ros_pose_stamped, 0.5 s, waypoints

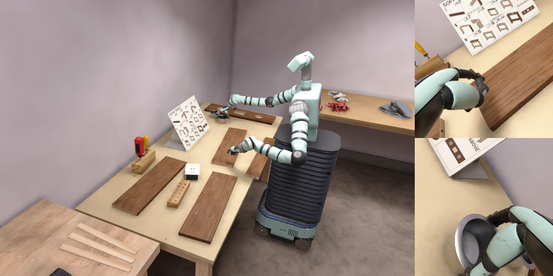R 690 -236 763, 1 0 -100, 94 34 0, 81, tips 11 -18 100, 18 94 102, 3 86 106. L 388 362 796, 7 -31 -95, -100 0 -7, 0, tips 27 -66 79, 24 -92 102, 5 -33 54. Base. Camera -30 1927 1787, 32 -82 -47, -92 -38 4
right_pose: {position: {x: 0.6905, y: -0.2359, z: 0.7628}, orientation: {x: 0.575, y: 0.818, z: 0.000, w: 0.003}}
right_gripper: {position: 0.0806}
right_thumb: {thumb_x: 0.0111, thumb_y: -0.0178, thumb_z: 0.1003}
right_index: {index_x: 0.0178, index_y: 0.0935, index_z: 0.1024}
right_middle: {middle_x: 0.0033, middle_y: 0.0859, middle_z: 0.1058}
left_pose: {position: {x: 0.3881, y: 0.3622, z: 0.7960}, orientation: {x: 0.694, y: -0.702, z: 0.133, w: 0.085}}
left_gripper: {position: 0.0000}
left_thumb: {thumb_x: 0.0271, thumb_y: -0.0655, thumb_z: 0.0792}
left_index: {index_x: 0.0242, index_y: -0.0923, index_z: 0.1018}
left_middle: {middle_x: 0.0046, middle_y: -0.0335, middle_z: 0.0536}
base: {forward: 0.0000, left: 0.0000, turn_left: 0.000}

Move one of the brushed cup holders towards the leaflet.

right_pose: {position: {x: 0.6899, y: -0.2366, z: 0.7605}, orientation: {x: 0.576, y: 0.818, z: 0.000, w: 0.002}}
right_thumb: {thumb_x: 0.0121, thumb_y: -0.0242, thumb_z: 0.0945}
right_index: {index_x: 0.0179, index_y: 0.1017, index_z: 0.0966}
right_middle: {middle_x: 0.0033, middle_y: 0.1016, middle_z: 0.0979}
left_pose: {position: {x: 0.3882, y: 0.3620, z: 0.7961}, orientation: {x: 0.694, y: -0.702, z: 0.133, w: 0.085}}
left_thumb: {thumb_x: 0.0271, thumb_y: -0.0655, thumb_z: 0.0791}
left_index: {index_x: 0.0246, index_y: -0.0924, index_z: 0.1019}
left_middle: {middle_x: 0.0045, middle_y: -0.0335, middle_z: 0.0542}
base: {forward: 0.0000, left: -0.0002, turn_left: 0.000}
